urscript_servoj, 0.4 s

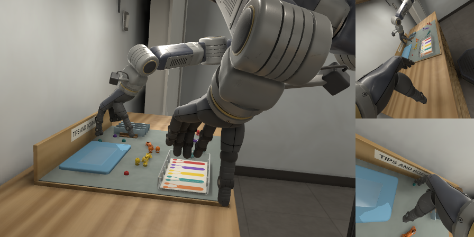R joints 15 83 -95 62 57 -75 72, 632 -103 51, -15 -2 -99, 93 -34 -13, 96, tips 15 -12 123, 24 106 124, 7 106 125, -10 40 66, -21 39 60. L joints 15 107 113 91 -95 -115 -165, 349 393 145, 8 -18 -98, -40 89 -20, 96, tips 15 12 123, 21 -106 124, 4 -106 125, -13 -107 122, -28 -104 102. Torso joints 508. Base. Camera 352 852 313, 10 -97 -21, -99 -11 8
servoj([0.2668, 1.4474, -1.6605, 1.0843, 0.9887, -1.3098, 1.2546]) # right
rq_move(0) # right
set_thumb([0.015, -0.012, 0.123]) # right
set_index([0.024, 0.106, 0.124]) # right
set_middle([0.007, 0.106, 0.125]) # right
set_ring([-0.010, 0.040, 0.066]) # right
set_little([-0.021, 0.039, 0.060]) # right
servoj([0.2695, 1.8670, 1.9643, 1.5800, -1.6660, -2.0142, -2.8716]) # left
rq_move(0) # left
set_thumb([0.015, 0.012, 0.123]) # left
set_index([0.021, -0.106, 0.124]) # left
set_middle([0.004, -0.106, 0.125]) # left
set_ring([-0.013, -0.107, 0.122]) # left
set_little([-0.028, -0.104, 0.102]) # left
set_torso([0.508])
set_base([0.000, 0.000, 0.0000])

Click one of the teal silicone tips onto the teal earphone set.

servoj([0.2582, 1.4117, -1.6705, 1.0597, 0.9623, -1.2813, 1.2588]) # right
set_little([-0.021, 0.040, 0.060]) # right
servoj([0.2697, 1.8672, 1.9640, 1.5808, -1.6664, -2.0144, -2.8726]) # left
